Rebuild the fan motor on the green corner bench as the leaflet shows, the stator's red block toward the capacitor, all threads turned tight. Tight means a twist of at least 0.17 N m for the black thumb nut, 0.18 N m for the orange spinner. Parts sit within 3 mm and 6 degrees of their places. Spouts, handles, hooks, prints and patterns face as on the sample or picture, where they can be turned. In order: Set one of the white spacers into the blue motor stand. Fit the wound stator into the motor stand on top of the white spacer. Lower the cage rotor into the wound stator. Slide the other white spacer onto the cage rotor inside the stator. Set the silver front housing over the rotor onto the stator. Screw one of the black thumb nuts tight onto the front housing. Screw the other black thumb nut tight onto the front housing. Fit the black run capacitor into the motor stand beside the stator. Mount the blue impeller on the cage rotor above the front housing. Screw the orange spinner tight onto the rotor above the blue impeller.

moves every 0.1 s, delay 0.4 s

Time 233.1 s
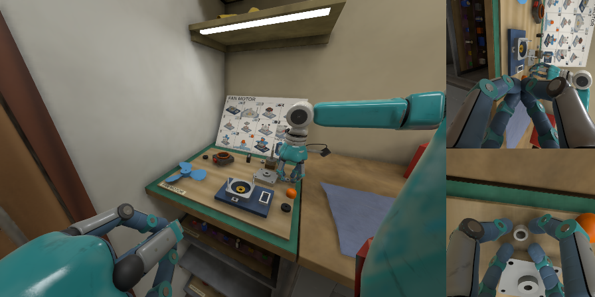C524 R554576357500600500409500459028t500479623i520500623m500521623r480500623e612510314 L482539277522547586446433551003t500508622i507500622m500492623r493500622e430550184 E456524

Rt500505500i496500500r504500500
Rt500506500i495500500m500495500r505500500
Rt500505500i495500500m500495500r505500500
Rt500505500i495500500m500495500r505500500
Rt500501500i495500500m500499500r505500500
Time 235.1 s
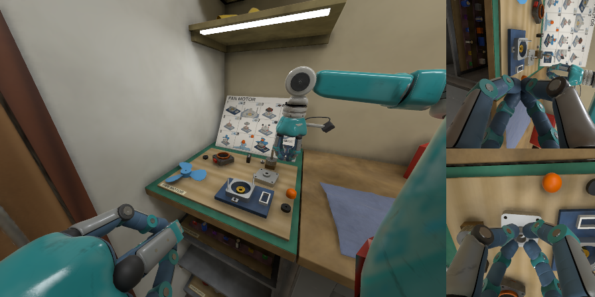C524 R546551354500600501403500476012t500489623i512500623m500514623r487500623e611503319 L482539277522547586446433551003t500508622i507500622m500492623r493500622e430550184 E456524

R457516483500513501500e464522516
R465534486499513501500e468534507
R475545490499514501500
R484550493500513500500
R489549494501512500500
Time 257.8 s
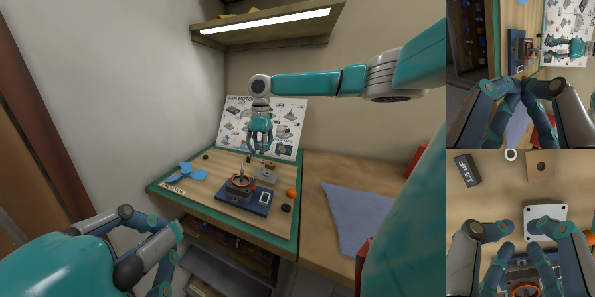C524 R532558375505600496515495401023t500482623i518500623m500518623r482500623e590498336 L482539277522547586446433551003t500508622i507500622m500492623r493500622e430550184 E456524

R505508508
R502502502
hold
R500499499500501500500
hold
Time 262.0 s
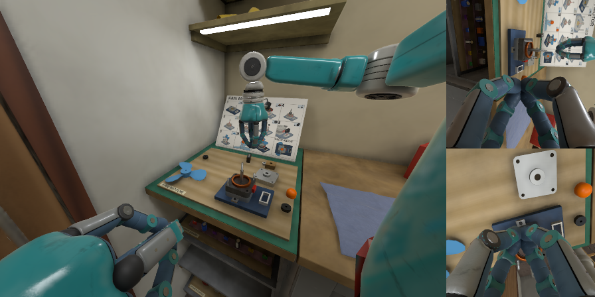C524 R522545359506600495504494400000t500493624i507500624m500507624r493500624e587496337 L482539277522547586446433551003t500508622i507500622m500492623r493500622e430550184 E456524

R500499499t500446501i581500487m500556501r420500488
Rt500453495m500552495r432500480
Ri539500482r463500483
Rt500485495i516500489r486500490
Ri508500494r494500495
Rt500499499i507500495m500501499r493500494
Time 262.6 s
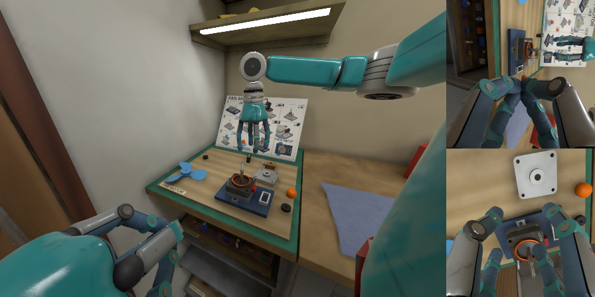C524 R522545359506600495504494400069t500456630i553500630m500539630r445500630e587496337 L482539277522547586446433551003t500508622i507500622m500492623r493500622e430550184 E456524

R503500503500502500500t500509499m500492499
R506502507501504500500t500512500m500489500
R509505511501506500500t500511499m500490499r499500499
R510506513501508500500t500509499m500490499
R511506514501508500500t500506500m500489500
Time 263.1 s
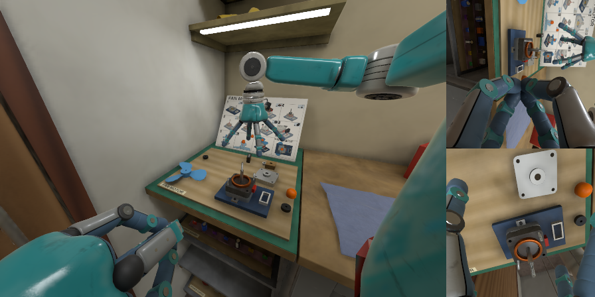C524 R522545359506600495504494400126t500428624i594500610m500571624r407500612e587497337 L482539277522547586446433551003t500508622i507500622m500492623r493500622e430550184 E456524

R511506515501508500500t500505500m500488500
R511506514501508500500t500505500m500488500
R510506514501508499500t500506500m500488500
R510506514501508499500t500507500m500488500
R510506514501508500500t500508500m500488500
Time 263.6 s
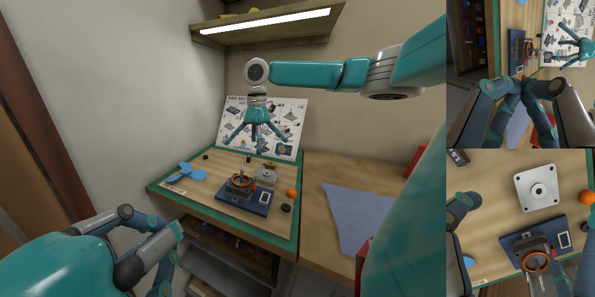C524 R525548364506600495493495400101t500443623i595500610m500557623r404500609e589496336 L482539277522547586446433551003t500508622i507500622m500492623r493500622e430550184 E456524

R511506514502508500500t500508500m500488500
R511506514502508500500t500508500m500488500
R510506514501508500500t500511500m500488500
R510506514501508500500t500512500m500489500
R510507513501507500500t500512500m500494500
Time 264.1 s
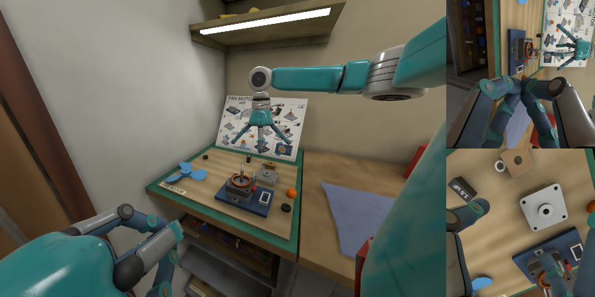C524 R531552372506600496479497402076t500451623i595500610m500540623r404500609e590497336 L482539277522547586446433551003t500508622i507500622m500492623r493500622e430550184 E456524

R509508512501506500500t500512500m500495500
R508509510501506500500t500508500
R507509508501505500500t500506497i500500499m500488495r502500501
R506510507501504500500t500504500i501500499m500499500r499500500
R504511506501503500500t500506498i501500499m500491497r501500501
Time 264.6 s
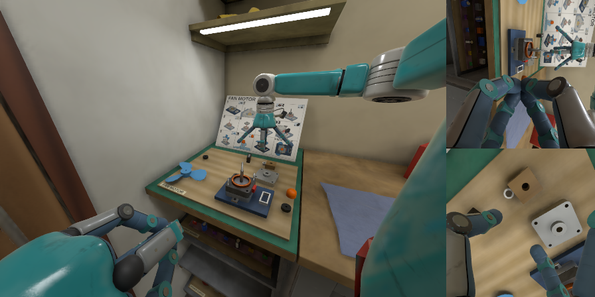C524 R537556381505600497463499407042t500468623i595500610m500523623r404500609e590498335 L482539277522547586446433551003t500508622i507500622m500492623r493500622e430550184 E456524

R503512504500502500500t500498501m500505502r498500499
R503511502500502500500t500500501i503500497
R502510501t500500501
R501510501m500503501
R501509501i502500498
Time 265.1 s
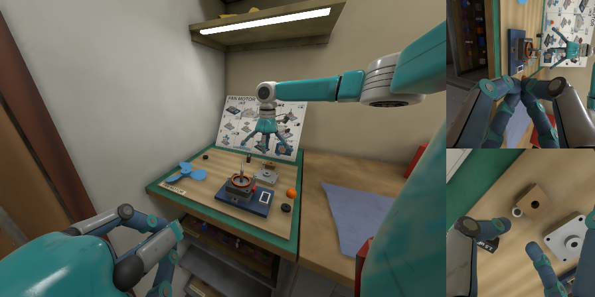C524 R540562385505600498455500411025t500478622i593500611m500517622r404500609e589500335 L482539277522547586446433551003t500508622i507500622m500492623r493500622e430550184 E456524

R501508500
R501506499
R500502499i502500498
hold
Ri502500498
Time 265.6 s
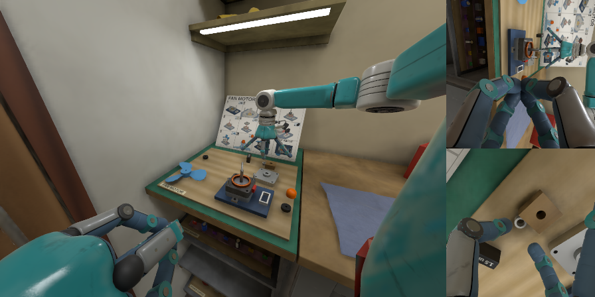C524 R541569387505600498454500411028t500479623i593500611m500521623r403500608e587503335 L482539277522547586446433551003t500508622i507500622m500492623r493500622e430550184 E456524

Ri502500498
R501502499i502500498
R501507499i502500498
R501510499
R500509500
R500508500501501500500
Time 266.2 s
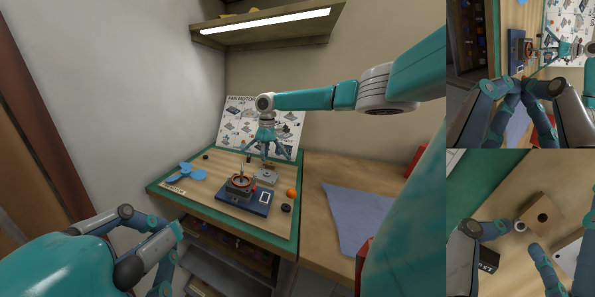C524 R541570386505600498454500411028t500479623i591500613m500521623r403500608e587504335 L482539277522547586446433551003t500508622i507500622m500492623r493500622e430550184 E456524

R500507499i504500497
R501505499
hold
Ri503500497
Ri503500497
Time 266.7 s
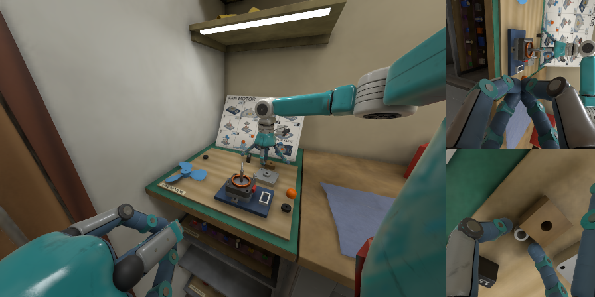C524 R541576386505600498453501412028t500479623i590500614m500521623r403500608e586507334 L482539277522547586446433551003t500508622i507500622m500492623r493500622e430550184 E456524

Rt500501500m500498500
R500499500t500504500m500495500
Rt500504500
Rt500504500m500495500
Rt500504500m500494500
Rt500504500m500494500
Rt500504500m500494499
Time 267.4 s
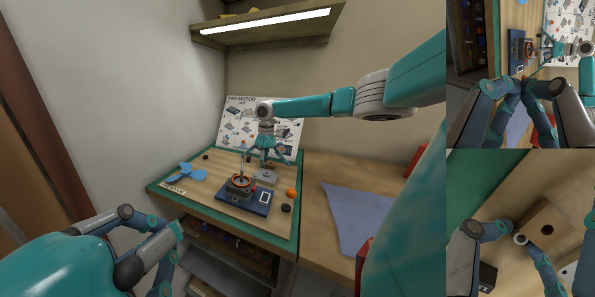C524 R541577386505600498453501412024t500481623i593500612m500518623r403500608e586507334 L482539277522547586446433551003t500508622i507500622m500492623r493500622e430550184 E456524

Rm500498499
Rt500503498m500494497r501500501
R500496500t500505497i500500499m500490495r504500503
R499491500i498500502r506500505
R499486500t500506497i497500503
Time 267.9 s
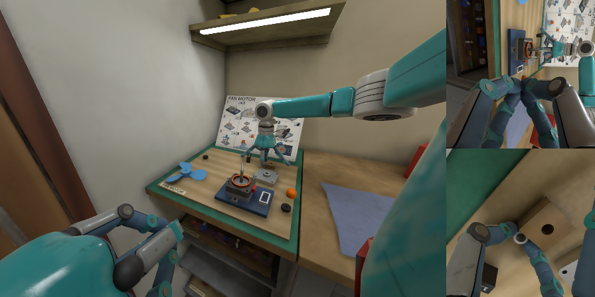C524 R541577386505600498453501412014t500486624i593500612m500513624r403500608e586507334 L482539277522547586446433551003t500508622i507500622m500492623r493500622e430550184 E456524

R498484500i497500502r505500504
R498485501r505500504
R499486501i499500501r505500504
R500491500r505500503
Rr502500502
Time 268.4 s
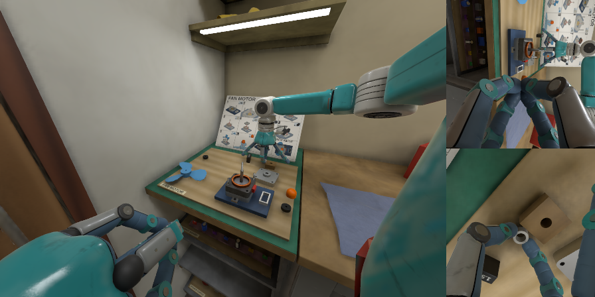C524 R540573387505600498453501412012t500486623i589500614m500512623r409500613e586506334 L482539277522547586446433551003t500508622i507500622m500492623r493500622e430550184 E456524

R500498499
Rr502500501
R500499500
hold
R500496499i499500500r502500501
R498487496
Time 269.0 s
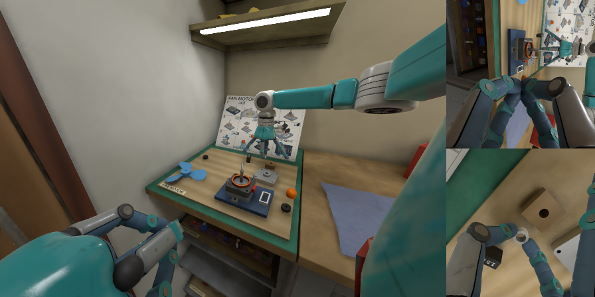C524 R540569387505600498453501412012t500486623i587500616m500512623r414500617e587504335 L482539277522547586446433551003t500508622i507500622m500492623r493500622e430550184 E456524

R495477491r502500501
R489467482
R484461473
R481462467r502500501
R478467463499500501500
R476474460
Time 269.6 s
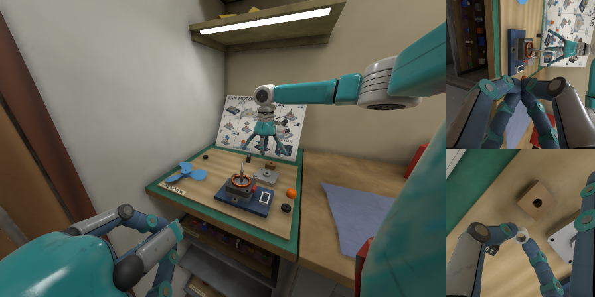C524 R538562384505600498453501412012t500486623i583500619m500512623r418500619e588502335 L482539277522547586446433551003t500508622i507500622m500492623r493500622e430550184 E456524

R474479457
R473485455
R472491455e488499506
R473497456e484500507
R476502460e483502506
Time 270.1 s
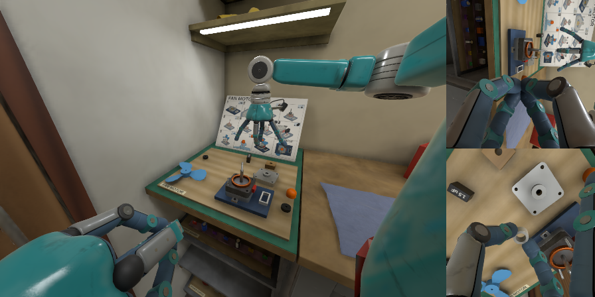C524 R528546367504600498453500412012t500486623i582500619m500512623r420500620e591496336 L482539277522547586446433551003t500508622i507500622m500492623r493500622e430550184 E456524

R482508469e487504504
R489509481e492504502
R496505491
hold
R500499500
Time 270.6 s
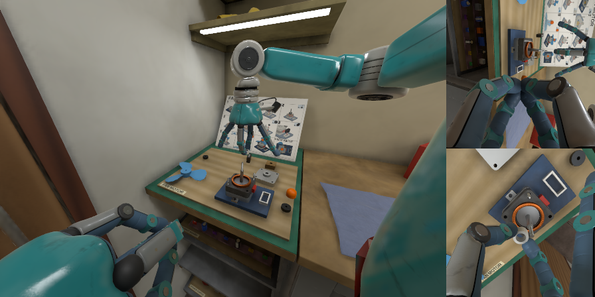C524 R513543342505600498453500412012t500486623i582500619m500512623r420500620e584497339 L482539277522547586446433551003t500508622i507500622m500492623r493500622e430550184 E456524

hold
R500501500
R501505500
R501509500
R501514500
R501517499
R500519499
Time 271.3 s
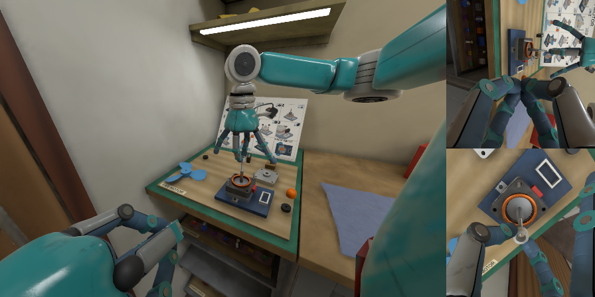C524 R511546339505600497453500412012t500486623i582500619m500512623r420500620e581498339 L482539277522547586446433551003t500508622i507500622m500492623r493500622e430550184 E456524

R500520499
R500520500
R500518500
R500514499
R500509499
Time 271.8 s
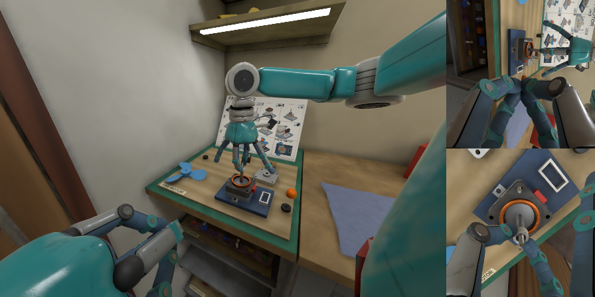C524 R511554339505600497453500412012t500486623i582500619m500512623r420500620e582502338 L482539277522547586446433551003t500508622i507500622m500492623r493500622e430550184 E456524

hold
hold
hold
Rt500504498i503500498m500495498
Rt500501500i501500500m500499500
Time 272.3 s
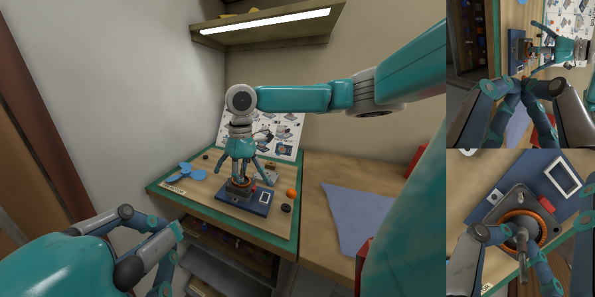C524 R511563339505600497453500412012t500486623i582500619m500512623r420500620e581506336 L482539277522547586446433551003t500508622i507500622m500492623r493500622e430550184 E456524

Rt500499500m500501500
Rt500497500m500502500
Rt500496499m500503499
Rt500497500i499500501
Rt500499500i501500500m500504500r498500499
Ri501500499
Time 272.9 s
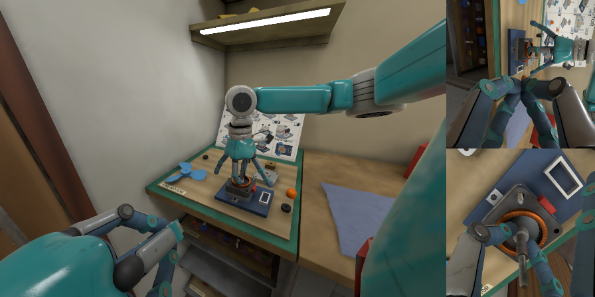C524 R511563339505600497453500412014t500486623i583500619m500513624r420500620e581506336 L482539277522547586446433551003t500508622i507500622m500492623r493500622e430550184 E456524

R501499500500499500500m500504501
Rt500501501
Ri499500501m500504501
Rm500504501
hold
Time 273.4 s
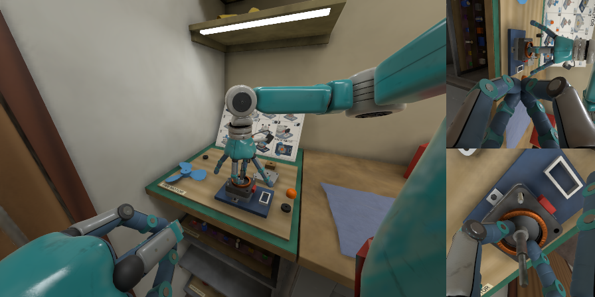C524 R511563339505600497453500412019t500483623i583500619m500515623r419500619e581506336 L482539277522547586446433551003t500508622i507500622m500492623r493500622e430550184 E456524

R500498499t500494500i504500498m500509501r496500498
R500496499t500486499i509500494m500520500r491500494
R500490499t500476499i508500494m500531499r490500493
R500482500t500465499i505500496m500542497r491500494
R501472501i508500493m500529498r493500494
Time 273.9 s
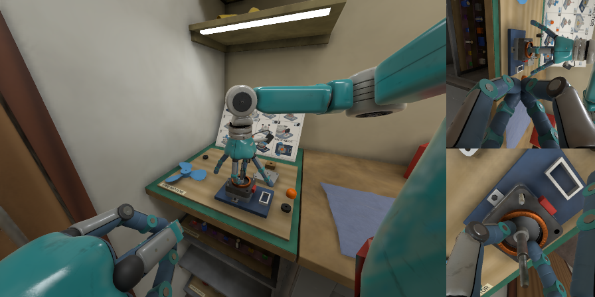C524 R511563339505600497454500411019t500484623i583500619m500516623r419500619e581506336 L482539277522547586446433551003t500508622i507500622m500492623r493500622e430550184 E456524

R502460502t500487500m500511500r495500496
R509458507500501500500t500498501i508500493m500498502
R524474519501502501500t500502501i506500495r497500497
R537494530501503501500m500496501
R541511534501503501500i505500496
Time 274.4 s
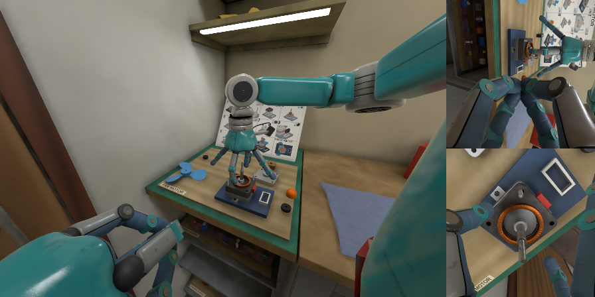C524 R511556339504600497454500411087t500452622i587500616m500552621r406500611e582503337 L482539277522547586446433551003t500508622i507500622m500492623r493500622e430550184 E456524

R538522533501503502500i503500497r497500497
R533531528501503502500i503500497m500499500r497500497
R528534522501503501500
R519530514501503501500
R509522507501502501500
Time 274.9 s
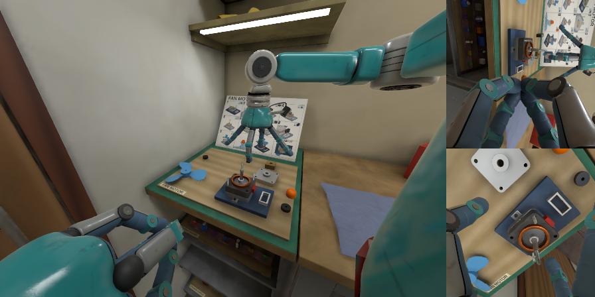C524 R522546349503600498451500413087t500450623i593500612m500551623r406500611e594491335 L482539277522547586446433551003t500508622i507500622m500492623r493500622e430550184 E456524

R503511503
hold
hold
hold
Rt500499501i498500502m500502501r498500499
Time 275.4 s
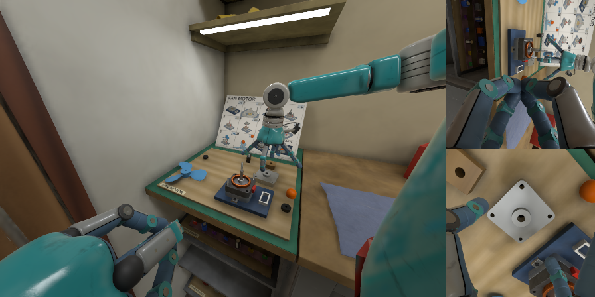C524 R536563361500600500446500416087t500450623i596500608m500550623r407500611e601493331 L482539277522547586446433551003t500508622i507500622m500492623r493500622e430550184 E456524

Rt500492502i492500507m500508502r505500504
Rt500484501i484500511m500516501r513500508
Rt500480499i479500513m500519500r519500511
Rt500487499i482500510m500515499r517500509
Rt500492499r510500505
Ri495500502
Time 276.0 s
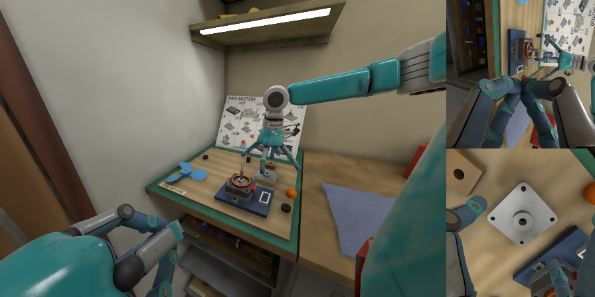C524 R536564361500600500446500416096t500446625i593500611m500555624r408500613e601493331 L482539277522547586446433551003t500508622i507500622m500492623r493500622e430550184 E456524

hold
Rt500501499i498500500m500499499r503500500
Rt500510500i490500500m500490500r511500500
R500500499t500511500i488500500m500489500r512500500
R500501499t500511500i489500500m500489500r511500500
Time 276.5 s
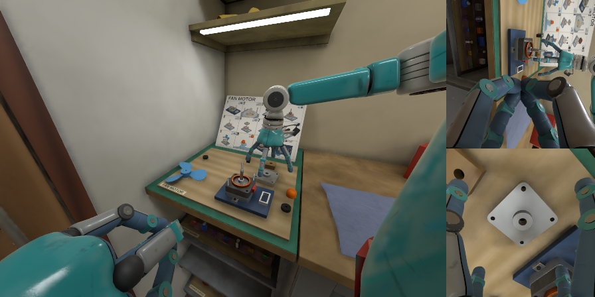C524 R536564361500600500446500416126t500428624i573500623m500572624r426500623e601493331 L482539277522547586446433551003t500508622i507500622m500492623r493500622e430550184 E456524

R501501499500501500500t500508499i489500499m500490499r511500499
R501501500t500506500i489500500m500490500r511500500
Rt500505500i496500500m500491500r505500500
R500501499t500505500i495500500m500495500r505500500
Rt500506500i496500500m500496500
R501501499t500499500i491500500m500494500r509500500
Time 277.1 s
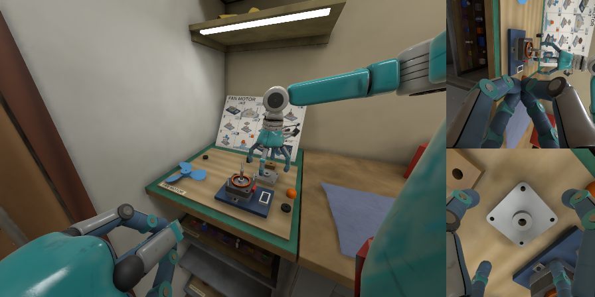C524 R536565361500600500446500416107t500440624i560500623m500560624r440500623e601494331 L482539277522547586446433551003t500508622i507500622m500492623r493500622e430550184 E456524

Rt500496500i499500500m500499500r501500500
R500501499t500499500i497500500m500498500r503500500
R500501499t500513499i486500498m500485498r514500498
R500501500t500506500i501500500m500501500r499500500
R501501500t500502500r496500500
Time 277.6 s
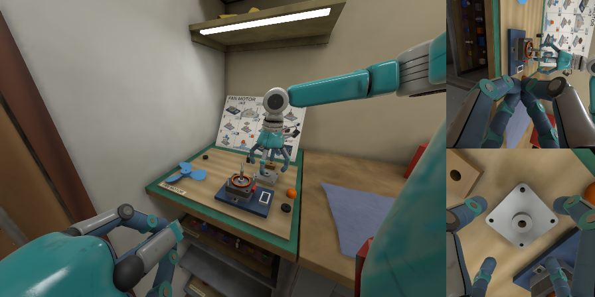C524 R536566361500600500445500416088t500448623i550500623m500549623r450500623e601494331 L482539277522547586446433551003t500508622i507500622m500492623r493500622e430550184 E456524

hold
R500501499
R500508498500501500500
R501519498
R501521499500501500500
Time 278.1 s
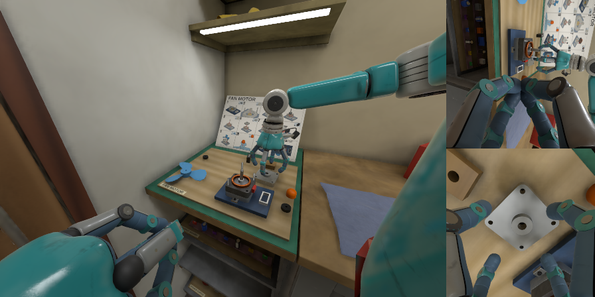C524 R536567361500600500445500417076t500453623i543500623m500543623r457500623e600495331 L482539277522547586446433551003t500508622i507500622m500492623r493500622e430550184 E456524

R501516500
R500508500
hold
R500499499
hold
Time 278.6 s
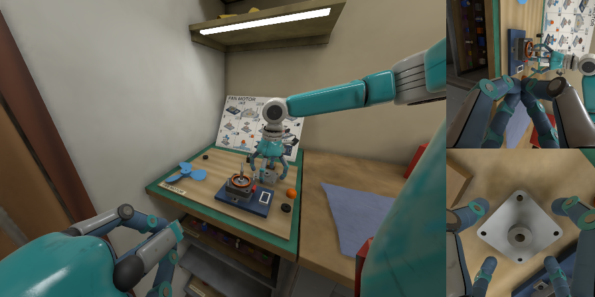C524 R537574361500600500444500417085t500451623i549500623m500549623r451500623e599499330 L482539277522547586446433551003t500508622i507500622m500492623r493500622e430550184 E456524

Rt500502500i499500500m500499500r502500500
Rt500505500i495500500m500495500r505500500
hold
Rt500504500i495500500m500495500r505500500
Rt500505500i495500500m500495500r505500500
Ri495500500m500495500r505500500
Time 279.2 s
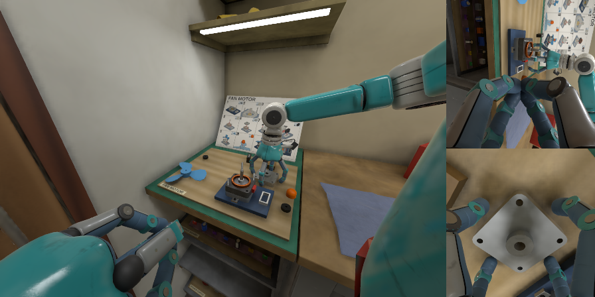C524 R537576361500600500444500417084t500451623i549500623m500549623r451500623e599500330 L482539277522547586446433551003t500508622i507500622m500492623r493500622e430550184 E456524

Rt500505500i495500500m500495500r505500500
Rt500500499i495500500m500495500r500500501
Rt500507499i491500499m500491499r509500499
Rt500516496i478500494m500478494r523500494
Rt500525493i467500488m500467488r535500488
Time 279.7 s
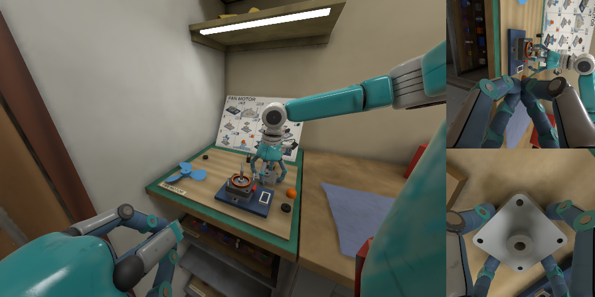C524 R537576361500600500444500417070t500458624i542500623m500542623r458500623e599500330 L482539277522547586446433551003t500508622i507500622m500492623r493500622e430550184 E456524

R499491499t500525492i466500487m500466487r535500487
R498481498t500524493i467500488r534500488
R494467495501499500500
R490455491501498500500
R485450487500497500500
R482451484500497500500
R476456480500497500500
R471462476500497500500
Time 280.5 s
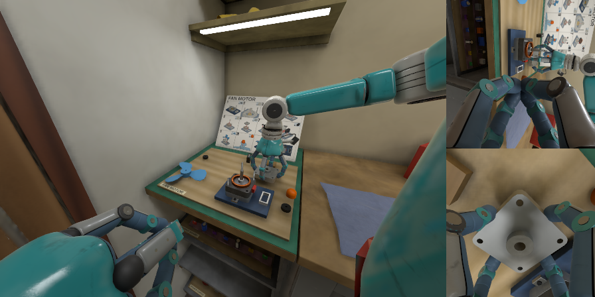C524 R535569360500600500444500417067t500460623i539500623m500540623r460500623e600496330 L482539277522547586446433551003t500508622i507500622m500492623r493500622e430550184 E456524

R467473472499497500500
R465484470499497501500
R470497474500497501500
R480507482
R491508491500499500500
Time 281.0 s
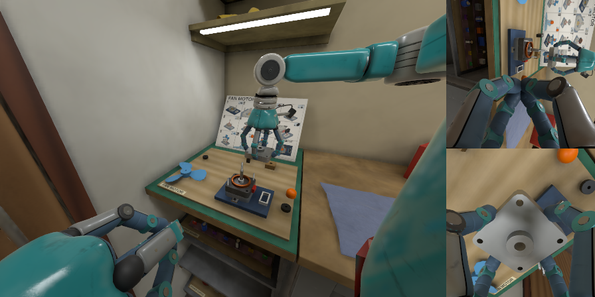C524 R524546350500600501449501414067t500460623i539500623m500539623r460500623e596489335 L482539277522547586446433551003t500508622i507500622m500492623r493500622e430550184 E456524

R497502497
hold
R500498499
hold
R501501499500500499500
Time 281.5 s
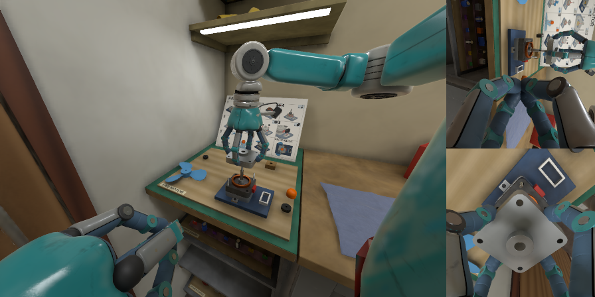C524 R512545339500600500453500412067t500460623i539500623m500539623r460500623e585496338 L482539277522547586446433551003t500508622i507500622m500492623r493500622e430550184 E456524

R501505498500500498500
R500510498
R500515499
R501518499
R501519499
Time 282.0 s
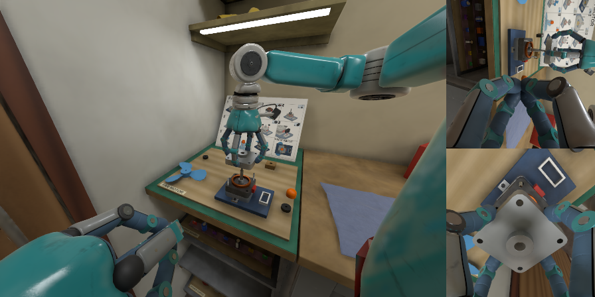C524 R511546339501600500453501412067t500460623i539500623m500539623r460500623e584497338 L482539277522547586446433551003t500508622i507500622m500492623r493500622e430550184 E456524

R501520499
R500520500
R500517499
R500511499
R500505499
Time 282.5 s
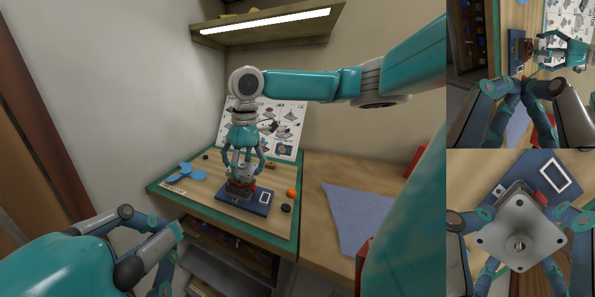C524 R511556339502600500453501412067t500460623i539500623m500539623r460500623e584501337 L482539277522547586446433551003t500508622i507500622m500492623r493500622e430550184 E456524

hold
hold
R500499499t500522494i470499490m499470490r531499490
R500500500t500510498i486500497m500486497r515500497
Rt500499500i500500501m500500501r500500501
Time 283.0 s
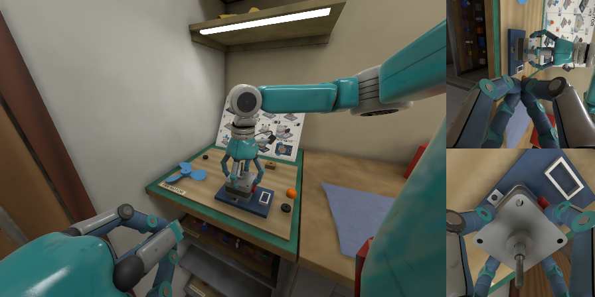C524 R511563339502600500453501412067t500460623i539500623m500539623r460500623e583505336 L482539277522547586446433551003t500508622i507500622m500492623r493500622e430550184 E456524

R501497499t500498500i502500500m500502500r498500500
R501490499t500497500i503500500m500503500r497500500
R500483500t500497500i503500500m500503500r497500500
R500479500t500497500i503500500m500503500r497500500
R501480500t500498500i503500500m500503500r498500500
R500487500
R500495499
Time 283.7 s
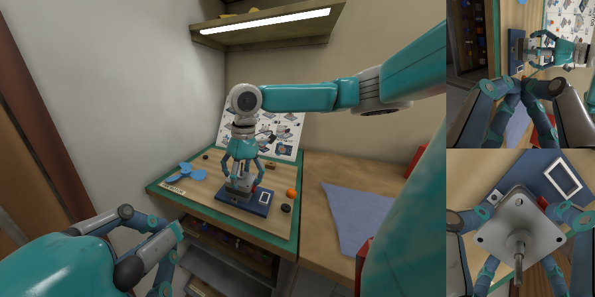C524 R511562338501600500453501412072t500457623i542500623m500542623r457500623e584505336 L482539277522547586446433551003t500508622i507500622m500492623r493500622e430550184 E456524

Rm500501500
hold
R501498500500499500500t500504500i496500500m500496500r504500500
R505491498501495501500t500512500i488500500m500488500r512500500
R510482495502490502500t500512500r512500500
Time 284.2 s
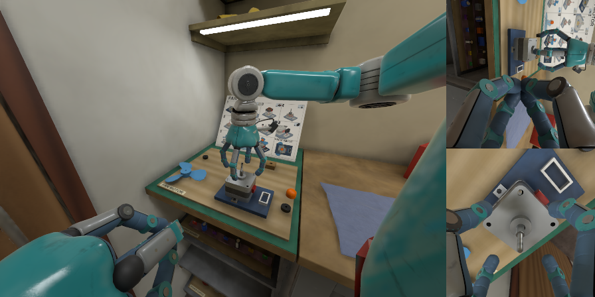C524 R511555339501600500453501412078t500454623i545500623m500545623r455500623e583501337 L482539277522547586446433551003t500508622i507500622m500492623r493500622e430550184 E456524

R520476491502486503500t500512500i488500500m500488500r512500500
R530476486502484503500t500512500i488500500m500488500r512500500e536473490
R537489483503484503500t500503500i494500499m500494499r506500499e543468484
R541506481503483503500t500510497i484500495m500484495r516500495e544466478
R539521482503483503500t500502500i498500500m500498500r502500500e538468477
